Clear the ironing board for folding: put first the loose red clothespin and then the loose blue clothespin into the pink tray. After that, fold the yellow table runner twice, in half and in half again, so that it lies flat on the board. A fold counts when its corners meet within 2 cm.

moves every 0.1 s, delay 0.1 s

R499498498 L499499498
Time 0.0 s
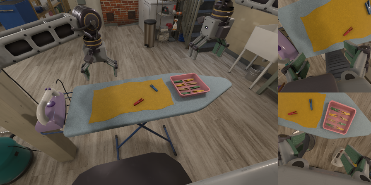C546 R569563372500600500597500523112e630522293 L455583363500600499597501523112e385539291

L498499498500497500500
L496498499500493500493
L493498499500487500500
L489498499500480500493
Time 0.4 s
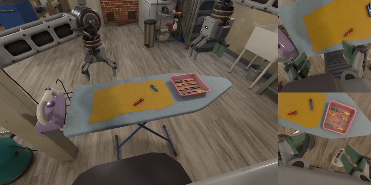C546 R569563372500600500597500523112e630522293 L454583363500600499596501529105e385539291

L486499499501474500500
L485498500501471500495
L485498500500471500500
L485498500500471500494
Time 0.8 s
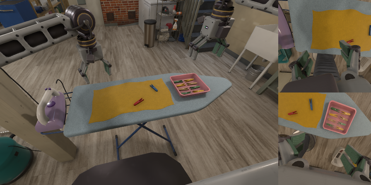C546 R569563371500600500597500523112e630522293 L449583363500600500578501563094e382539289

L485498499500471500500
L485498499500471500495
L486498499500471500500
L485498500501471500494e495497495
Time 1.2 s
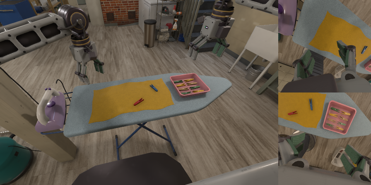C546 R569563372500600500597500523112e630522293 L443582364499600499545501589083e379539287

L485498500501471500500e495496495
L485498499500471499495
L485498499500471499500
R499499499 L486499500500473500500
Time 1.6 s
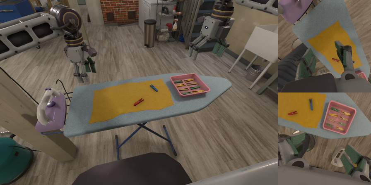C546 R569563372500600500597500523112e630522293 L437582364500600500503500600072e377538284

L489499500500478500500
L492498499500485500500
L495498498500491500500
L498498498501496500497
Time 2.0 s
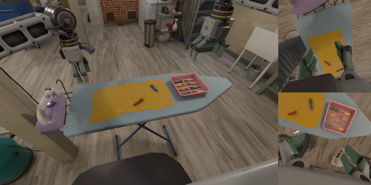C546 R569563372500600500597500523112e630522293 L433582364500600500473500596072e375538282

hold
hold
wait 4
L499498498
L499498497
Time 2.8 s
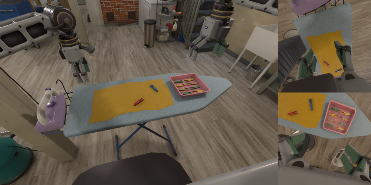C546 R569563372500600500597500523112e630522293 L433582364500600500473500596069e375538282

hold
L499498498
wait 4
R499499498500501500500
R499499498500502501500
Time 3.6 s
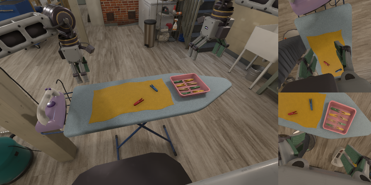C546 R569563372500600500597500523112e630522293 L433582364500600500473500596069e374538282

R499499498500503502500
R498500498500504502500
R498500498500505503500
R497501497500505503500
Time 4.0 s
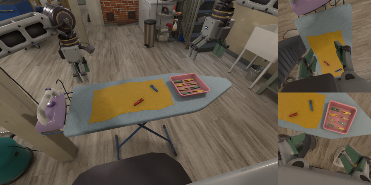C546 R569564372498600500598502518112e631523292 L433582364500600500473500596069e374538282

R497501497500506503500e499497499
R497501497499507504500
R497500498499508505500
R497501498499509505500e501499498
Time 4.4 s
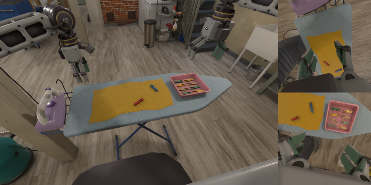C546 R568564371493600500599507510112e632523291 L433582364500600500473500596069e374538282

R497502498499510506500
R496502497499511506500e502499496
R495502497499511507500e501499497
R495501498498512507500e501500498
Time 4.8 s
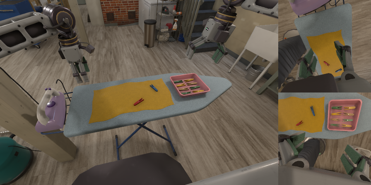C546 R567566371485599499599515495112e633524289 L433582364500600500473500596069e374538282

R494502498497513508500e502501497
R494502497497514508500e502501497
R494502497497514508500e503502496
R493501498496515509500e503502496
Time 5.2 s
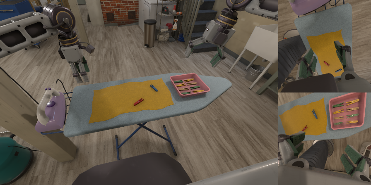C546 R565568370472596500593527474112e635526286 L433582364500600500473500596069e374538282

R493501498495516510500e502502497
R492501498494517511500e503504496
R492500499494517511500e503504496
R492499500493518511500e503503496
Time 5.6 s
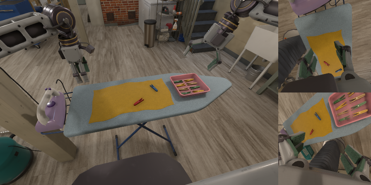C546 R562569370460592500581535453112e637527284 L433582364500600500473500596069e374538282

R491500500492519512500e503503495
R491499500491519513500e503504495
R491498500490519513500e503505496
R490497500489519514500e503505496
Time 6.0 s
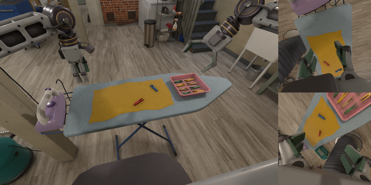C546 R559569371445584503558541430112e639530281 L433582364500600500473500596069e374538282

R490497501488520514500e503505496
R490497502487520515500e503507496
R491496503486520515500e503507496
R491496503485520516500e503507496
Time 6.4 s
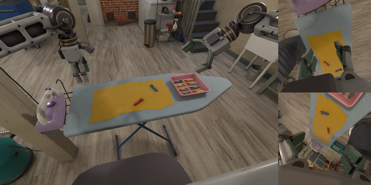C546 R555569372431572507527535410112e641534278 L433582364500600500473500596069e374538282

R491494504484520517500e503508496
R491494504483519517500e502506497
R491495505481519517500e502508498
R492494506480519518500e502509498
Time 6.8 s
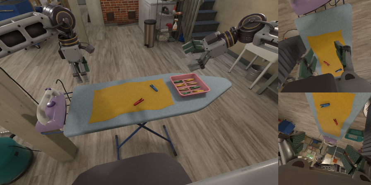C546 R551567375418556514493514401112e643539276 L433582364500600500473500596069e374538282

R493495506479518519500e502510498
R493495506478518519500e502512498
R493495507477518520500e501513500
R494495507477517520500e501511499
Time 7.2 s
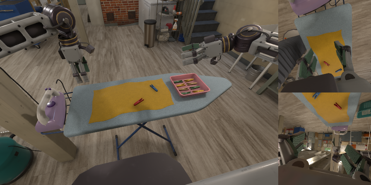C546 R547566379410539522468477408112e644544275 L433582364500600500473500596069e374538282

R495497507475516521500e501514500
R495498508474515521500
R494499508474514522500
R494501508473513521500
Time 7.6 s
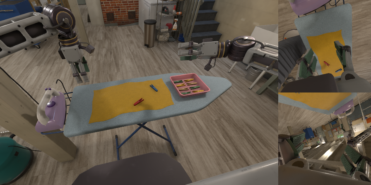C546 R545565384408521533462436433112e644548275 L433582364500600500473500596069e374538282

R494501509472512522500
R494503509472512522500e499520504
R494506509471512522500e498513505
R493506509469511523500e497515506
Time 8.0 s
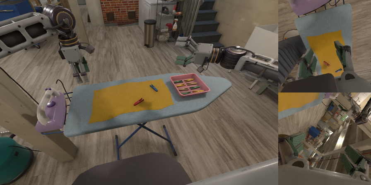C546 R542566389410507544481405476112e644556276 L433582364500600500473500596069e374538282

R492509508469510523500e496519507
R491511508470509522500e497516506
R490513507470509522500e495514509
R489514506470508522500
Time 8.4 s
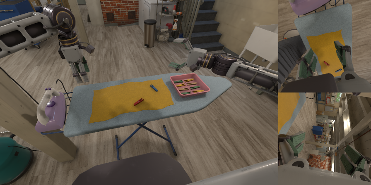C546 R539570393415502553509402518112e643560278 L433582364500600500473500596069e374538282

R488516505470508521500
R487518504470508521500
R484524504469508521500
R478536504465509522500
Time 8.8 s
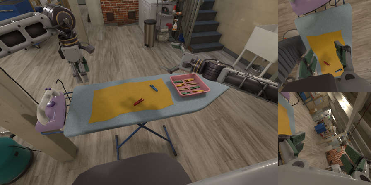C546 R534577397422502562541427554112e641566281 L433582364500600500473500596069e374538282

R475541504463510521500
R477538503464510520500
R479533501467510519500
R479532498468510518500
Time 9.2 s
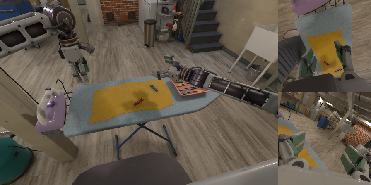C546 R524595400429515569567486573112e635575289 L433582364500600500473500596069e374538282

R477533495468509517500e485513518
R476531493469509516500e485508519
R476530493470509514500e484508519
R480523498472510510500e484507519
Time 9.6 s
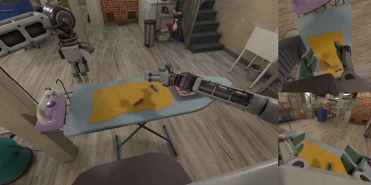C546 R515607399432528568573530561112e630579294 L433582364500600500473500596069e374538282

R485517502475511506500e483504521
R488513502477512504500e483501521
R488513500477511503500e482500521
R487512497478511502500e481499521
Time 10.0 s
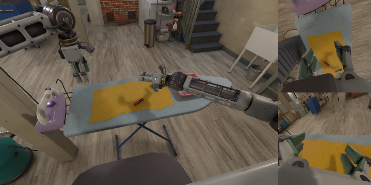C546 R509616399439546564576557532112e624581301 L433582364500600500473500596069e374538282

R487511494479510501500e481499520
R488509492480510500500e482497519
R488508490480509499500e482496519
R488506488481509498500e481495519
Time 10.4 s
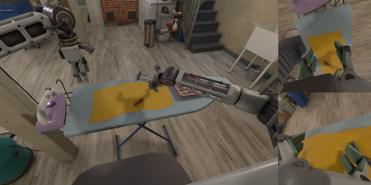C546 R504622398447563556577564501112e618580308 L433582364500600500473500596069e374538282

R490505487482509497500e482494518
R491504486483509497500e482493517
R492503485484508496500e483493515
R493500485485508496500e482492515
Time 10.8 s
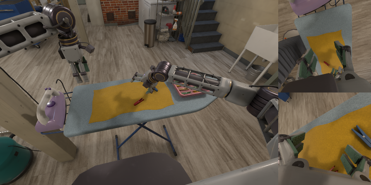C546 R499625393456578543577558474112e611577315 L433582364500600500473500596069e375538282

R494499484486507495500e483492514
R495499484487507495500e483491514
R496497484488507494500e483492513
R497496484489507494500e484491512
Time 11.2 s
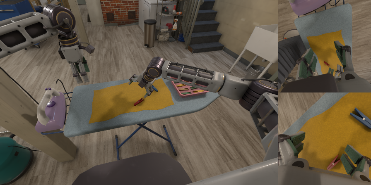C546 R497626386467590529576544452112e604573321 L433582364500600500473500596069e375538282

R498495485490506494500e484492511
R499495486491506493500e485492510
R500494486491505493500e486492509
R500493486492505494500e486491509
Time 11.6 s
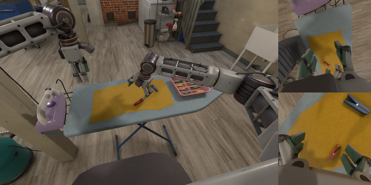C546 R496625381476595520575531441112e600570324 L433582364500600500473500596069e375538282

R501493488493505494500e487491508
R501493488494505494500e488493507
R501493489494504494500e489493506
R501493490495503495500e489493506
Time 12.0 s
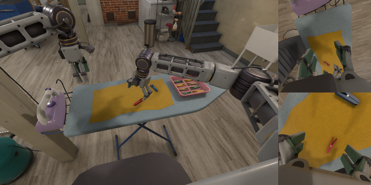C546 R496623376486598511572517433112e596566327 L433582364500600500473500596069e375538282

R501493491496503495500
R502494491496503495500
R502493493497503496500
R502494494497503497500e492494504
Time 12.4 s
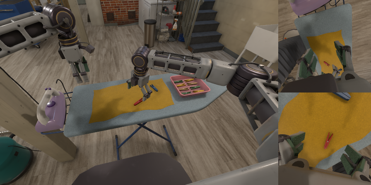C546 R497620372494600504570508429112e593563329 L433582364500600500473500596069e375538282

R502494494498502497500
R501495495498501497500
R501497496498501498500
R501497497499501498500
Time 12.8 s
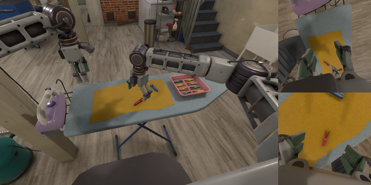C546 R497619370498600501568502427112e591561330 L433582364500600500473500596069e375538282

hold
hold
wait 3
R500497498
hold
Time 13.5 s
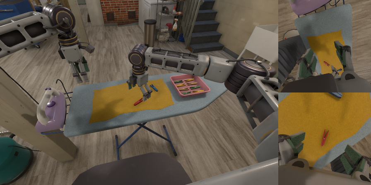C546 R498618370500600500567500426112e591561330 L433582364500600500473500596069e375538282

hold
hold
R500502498500500500492
R500506498500500500475
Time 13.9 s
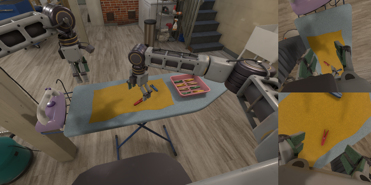C546 R498618369500600500567500426112e591561330 L433582364500600500473500596069e375538282

R499510498500499500500
R499513499500498500467
R499514499500498500500
R498514499500498500475
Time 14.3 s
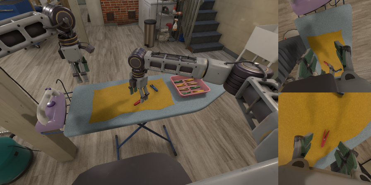C546 R497623369500600500569500427070e590563330 L433582364500600500473500596069e375538282

R498514499
R499515498500498500483e495504501
R500514498
R500512499
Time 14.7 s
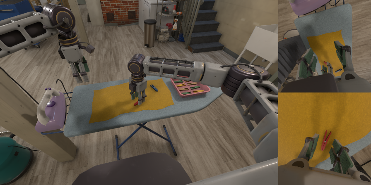C546 R496630369501600500571499429044e589565330 L433582364500600500473500596069e375538282

R500512499
R500511499
R500508499
R501506498
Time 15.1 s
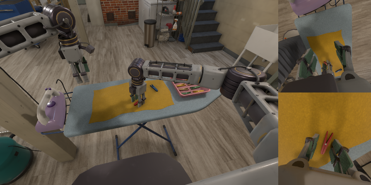C546 R496635369500600500571500429044e589567330 L433582364500600500473500596069e375538282

R501506498
hold
hold
R501504498
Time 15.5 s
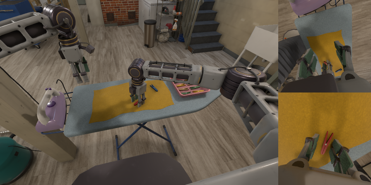C546 R496635370500600500571500429044e589568330 L433582364500600500473500596069e375538282

R501501498500500500492
R501499498
R501496498
hold
